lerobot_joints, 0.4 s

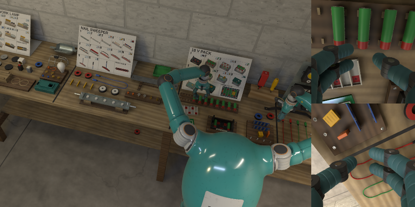R joints 100 89 -63 115 -73 96 -105, 424 -300 166, 0 0 -100, 91 -41 0, 15, tips 0 -17 145, 12 16 147, -12 16 147. L joints 111 62 -89 89 -74 77 -42, 546 182 72, -1 -8 -100, 0 -100 8, 24, tips 0 21 146, 12 -20 147, -12 -20 147. Torso joints 437. Base. Camera -785 262 1485, 64 11 -76, 23 -97 6
{"right_j1.pos": 99.6, "right_j2.pos": 89.4, "right_j3.pos": -62.8, "right_j4.pos": 115.2, "right_j5.pos": -73.3, "right_j6.pos": 96.0, "right_j7.pos": -104.7, "right_grip.pos": 12, "right_thumb_x.pos": 0.0, "right_thumb_y.pos": -16.8, "right_thumb_z.pos": 145.4, "right_index_x.pos": 11.5, "right_index_y.pos": 15.5, "right_index_z.pos": 146.7, "right_middle_x.pos": -11.5, "right_middle_y.pos": 15.5, "right_middle_z.pos": 146.7, "left_j1.pos": 110.6, "left_j2.pos": 61.6, "left_j3.pos": -89.4, "left_j4.pos": 88.6, "left_j5.pos": -73.9, "left_j6.pos": 77.2, "left_j7.pos": -41.6, "left_grip.pos": 19, "left_thumb_x.pos": 0.0, "left_thumb_y.pos": 21.0, "left_thumb_z.pos": 145.9, "left_index_x.pos": 11.5, "left_index_y.pos": -20.0, "left_index_z.pos": 146.7, "left_middle_x.pos": -11.5, "left_middle_y.pos": -20.1, "left_middle_z.pos": 146.9, "t1.pos": 437.3, "forward.pos": 0.0, "left.pos": 0.0, "turn_left.pos": 0.0}

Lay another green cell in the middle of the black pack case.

{"right_j1.pos": 99.6, "right_j2.pos": 89.4, "right_j3.pos": -62.8, "right_j4.pos": 115.2, "right_j5.pos": -73.3, "right_j6.pos": 96.1, "right_j7.pos": -104.7, "right_grip.pos": 12, "right_thumb_x.pos": 0.0, "right_thumb_y.pos": -17.2, "right_thumb_z.pos": 145.4, "right_index_x.pos": 11.5, "right_index_y.pos": 15.4, "right_index_z.pos": 146.8, "right_middle_x.pos": -11.5, "right_middle_y.pos": 15.4, "right_middle_z.pos": 146.8, "left_j1.pos": 110.0, "left_j2.pos": 59.9, "left_j3.pos": -90.6, "left_j4.pos": 80.5, "left_j5.pos": -75.9, "left_j6.pos": 80.2, "left_j7.pos": -47.7, "left_grip.pos": 19, "left_thumb_x.pos": 0.0, "left_thumb_y.pos": 21.0, "left_thumb_z.pos": 145.8, "left_index_x.pos": 11.5, "left_index_y.pos": -20.6, "left_index_z.pos": 146.9, "left_middle_x.pos": -11.5, "left_middle_y.pos": -20.6, "left_middle_z.pos": 146.9, "t1.pos": 437.4, "forward.pos": 0.0, "left.pos": 0.1, "turn_left.pos": 0.0}
